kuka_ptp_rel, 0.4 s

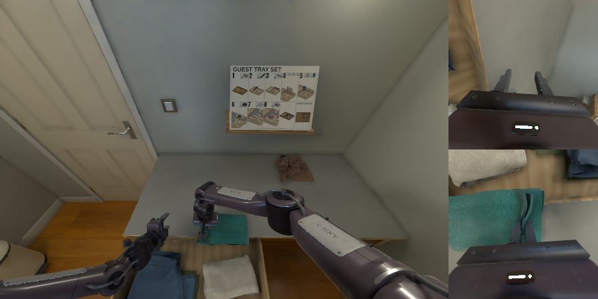R joints 56 -9 -100 48 -63 -22 145, 416 85 830, 0 1 -100, 1 100 1, 7. L joints 25 67 -95 108 36 -32 -21, 415 272 898, 76 -6 -64, 64 0 77, 50. Torso joints 902. Base. Head 0 43. Camera 136 3 1618, 73 0 -68, 0 -100 0

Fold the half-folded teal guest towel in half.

R: PTP_REL {A1 0.35, A2 0.25, A3 0.39, A4 0.81, A5 -0.62, A6 -0.26, A7 0.48}
R: GRIP(5.7)
L: PTP_REL {A1 -0.02, A2 0.04, A3 -0.02, A4 0.04, A5 0.07, A6 0.03, A7 -0.03}
